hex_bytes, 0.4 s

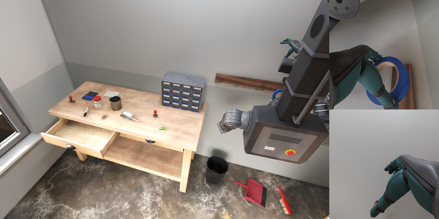R 844 489 1248, -10 69 71, -9 -72 69, 96, tips 15 -12 123, 21 106 124, 4 106 125, -13 107 122. L 939 832 1177, 29 16 94, -86 47 19, 96, tips 16 18 120, 21 -105 124, 5 -101 125, -12 -96 123. Base. Camera 2045, 0 64 77, 100 0 0

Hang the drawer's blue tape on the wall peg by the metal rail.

8008008008008008000008008008008008008008008008008008008008D5792B2E80F7E883A0DE800800800800800800800800800800800800800800800
